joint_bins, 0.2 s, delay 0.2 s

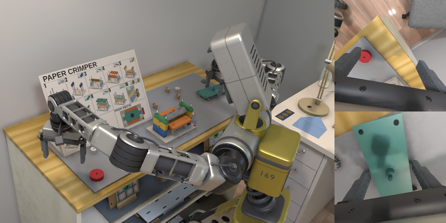R joints 108 91 -112 78 -89 86 -76, 344 -602 32, 1 0 -100, -89 45 -1, 82. L joints 121 40 -123 66 -64 89 -51, 539 324 170, 0 0 -100, 94 34 0, 110. Torso joints 327. Base. Camera -96 1053 1016, 31 -77 -56, -89 -44 10

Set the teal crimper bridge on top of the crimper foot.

130 128 131 128 127 132 128 141 128 128 128 128 128 128 128 255 128 128 128 128
